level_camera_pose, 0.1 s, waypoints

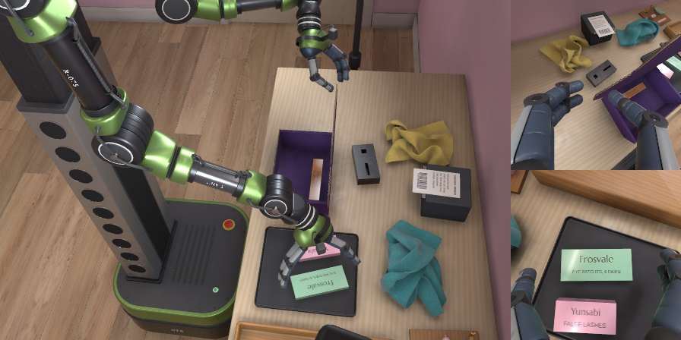R 55 1121 525, 9 87 -49, -96 -4 -26, 126, tips 0 -92 134, 12 91 136, -12 91 136. L 130 959 996, 47 73 -50, -68 -6 -73, 36, tips 0 27 145, 12 -26 147, -12 -26 147. Base. Camera 1175, -7 80 60, 100 9 0
R514780381509587451404496474126t500500500i500500500m500500500 L533740499547573450432494427036t500500500i500500500m500500500 B500500500

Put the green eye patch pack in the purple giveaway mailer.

R514780381510587451404496473126 L532740499547573450432494427036
